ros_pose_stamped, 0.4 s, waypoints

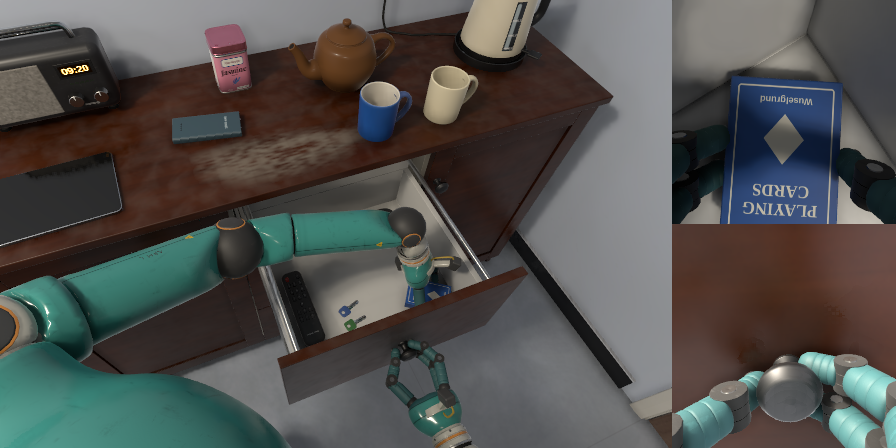R 410 -180 84, 71 70 -11, 70 -71 0, 13, tips 0 -16 144, 12 16 144, -12 11 147. L 574 -188 26, 5 -36 -93, -99 -16 1, 60, tips 0 38 145, 12 -39 147, -12 -40 146. Camera 111 -139 862, 54 20 -82, 39 -92 4
right_pose: {position: {x: 0.4102, y: -0.1796, z: 0.0840}, orientation: {x: -0.689, y: -0.283, z: -0.617, w: 0.254}}
right_gripper: {position: 0.0127}
right_thumb: {thumb_x: 0.0000, thumb_y: -0.0161, thumb_z: 0.1439}
right_index: {index_x: 0.0115, index_y: 0.0164, index_z: 0.1444}
right_middle: {middle_x: -0.0115, middle_y: 0.0111, middle_z: 0.1467}
left_pose: {position: {x: 0.5738, y: -0.1885, z: 0.0263}, orientation: {x: 0.750, y: -0.635, z: 0.137, w: 0.125}}
left_gripper: {position: 0.0603}
left_thumb: {thumb_x: 0.0000, thumb_y: 0.0380, thumb_z: 0.1452}
left_index: {index_x: 0.0115, index_y: -0.0392, index_z: 0.1467}
left_middle: {middle_x: -0.0115, middle_y: -0.0395, middle_z: 0.1465}

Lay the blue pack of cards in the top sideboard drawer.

right_pose: {position: {x: 0.4075, y: -0.1821, z: 0.0849}, orientation: {x: -0.690, y: -0.282, z: -0.617, w: 0.253}}
right_gripper: {position: 0.0000}
right_thumb: {thumb_x: 0.0000, thumb_y: 0.0064, thumb_z: 0.1329}
right_index: {index_x: 0.0115, index_y: 0.0037, index_z: 0.1398}
right_middle: {middle_x: -0.0115, middle_y: -0.0110, middle_z: 0.1361}
left_pose: {position: {x: 0.5735, y: -0.1905, z: 0.0158}, orientation: {x: 0.750, y: -0.635, z: 0.137, w: 0.124}}
left_gripper: {position: 0.0451}
left_thumb: {thumb_x: 0.0000, thumb_y: 0.0182, thumb_z: 0.1411}
left_index: {index_x: 0.0115, index_y: -0.0224, index_z: 0.1444}
left_middle: {middle_x: -0.0115, middle_y: -0.0230, middle_z: 0.1443}
